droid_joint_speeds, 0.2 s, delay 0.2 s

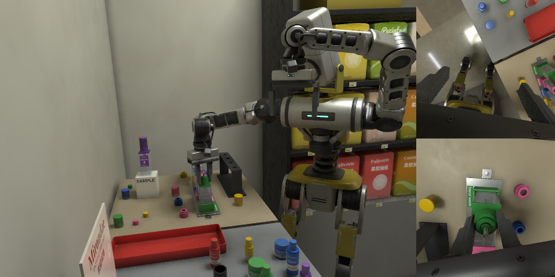R joints 26 76 -22 120 -99 101 158, 345 -363 951, 0 -1 -100, 84 -55 0, 34. L joints 138 6 -106 70 138 -98 61, 404 -9 1237, 0 0 -100, 0 -100 0, 110. Torso joints 421. Base. Camera 1290 244 1395, -83 -51 -24, -51 86 -5

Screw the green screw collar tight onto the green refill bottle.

[-0.01, 0.03, 0.00, -0.01, 0.04, -0.05, -0.41, 0.60, 0.00, 0.00, 0.00, 0.00, 0.00, 0.00, 0.00, 0.00, 0.000, 0.000, 0.000, 0.00]
